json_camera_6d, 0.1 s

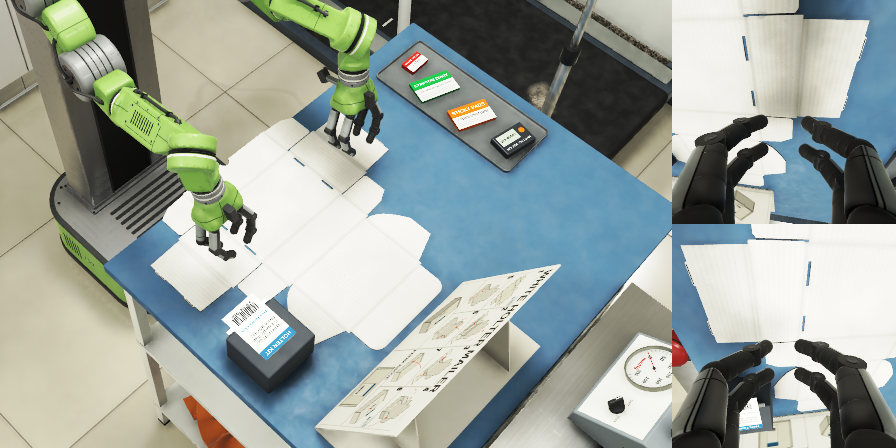R -194 31 1724, 18 58 79, 66 -67 34, 23, tips 18 -20 147, 18 20 146, -18 20 146, -18 -20 146. L 37 -171 1870, 2 72 69, 68 -52 52, 36, tips 18 26 146, 18 -26 147, -18 -26 147, -18 26 147. Base. Camera 1581, 7 -53 -84
{"right": {"position": [-0.194, 0.031, 1.724], "rotation": [-0.731, -0.462, 0.503, 0.660, -0.668, 0.345], "gripper": 0.023, "thumb": [0.018, -0.020, 0.147], "index": [0.018, 0.020, 0.146], "middle": [-0.018, 0.020, 0.146], "ring": [-0.018, -0.020, 0.146]}, "left": {"position": [0.037, -0.171, 1.870], "rotation": [-0.729, -0.462, 0.505, 0.684, -0.516, 0.515], "gripper": 0.036, "thumb": [0.018, 0.026, 0.146], "index": [0.018, -0.026, 0.147], "middle": [-0.018, -0.026, 0.147], "ring": [-0.018, 0.026, 0.147]}, "base": [0.000, 0.000, 0.000]}

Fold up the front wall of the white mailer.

{"right": {"position": [-0.179, 0.075, 1.734], "rotation": [-0.722, -0.416, 0.553, 0.647, -0.689, 0.327], "gripper": 0.023, "thumb": [0.018, -0.020, 0.147], "index": [0.018, 0.020, 0.146], "middle": [-0.018, 0.020, 0.146], "ring": [-0.018, -0.020, 0.146]}, "left": {"position": [0.065, -0.140, 1.889], "rotation": [-0.718, -0.419, 0.556, 0.694, -0.491, 0.527], "gripper": 0.036, "thumb": [0.018, 0.026, 0.147], "index": [0.018, -0.026, 0.147], "middle": [-0.018, -0.026, 0.147], "ring": [-0.018, 0.026, 0.147]}, "base": [0.000, 0.000, 0.000]}
